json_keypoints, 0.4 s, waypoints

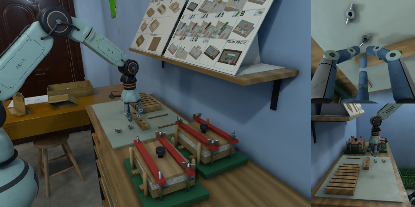R 522 -45 73, -1 -1 -100, 94 33 -1, 15, tips 0 -16 147, 13 8 146, -13 8 146. Base. Camera -61 -865 513, 63 69 -35, 73 -68 -4
{"arm": {"points": [523.0, -44.0, 193.2, 505.2, -50.7, 73.4, 538.0, -39.2, 72.9], "thumb": [0.0, -15.7, 146.6], "index": [13.2, 7.8, 146.1], "middle": [-13.0, 7.8, 146.3]}, "base": [0.0, 0.0, 0.000]}

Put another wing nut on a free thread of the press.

{"arm": {"points": [521.5, -47.5, 152.6, 503.6, -50.1, 32.7, 538.3, -44.9, 32.5], "index": [13.3, 8.0, 146.1], "middle": [-13.2, 8.1, 146.4]}, "base": [0.0, -0.1, 0.000]}
